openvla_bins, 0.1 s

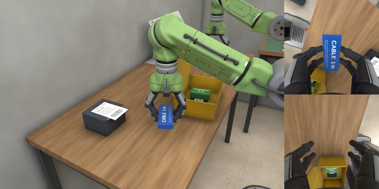R 354 -211 1091, 5 87 48, 91 16 -39, 93, tips 18 -55 147, 18 55 147, -18 54 147, -18 -55 146. L 73 62 680, 4 87 49, -99 -2 11, 40, tips 18 27 146, 18 -28 146, -18 -28 146, -18 28 146. Base. Camera 512, -5 -87 -48

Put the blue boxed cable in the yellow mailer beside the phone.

128 128 128 128 128 128 189 128 128 128 128 128 128 128 128 128 128 128 128 146 121 137 129 149 139 50 128 128 128 128 128 128 128 128 128 128 128 128 128 128 128
